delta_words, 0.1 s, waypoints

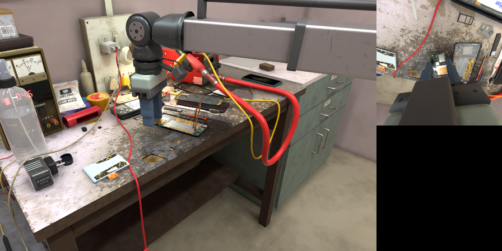R -95 306 605, 0 100 0, 34 0 94, 36. Camera 357, 0 48 88, 100 1 0

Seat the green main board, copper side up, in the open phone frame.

R right 4 away 28 ccw 25 close 6
